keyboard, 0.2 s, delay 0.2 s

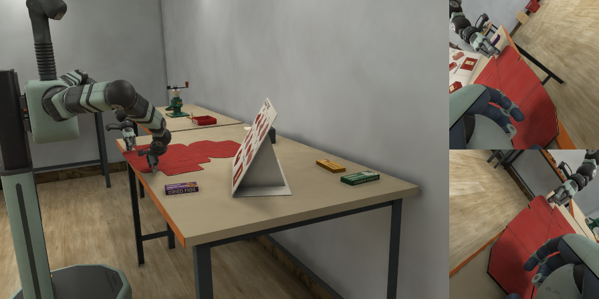R -315 465 1559, -9 98 15, -44 -17 88, 19, tips 13 18 90, 14 61 92, 5 37 62, -9 34 55. L -482 463 1891, 8 99 -15, -43 17 88, 19, tips 13 -17 91, 14 -61 91, 5 -36 62, -8 -34 56. Base. Camera 470, -1 25 97, 100 5 0

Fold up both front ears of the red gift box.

L> thumb 0 -1 0
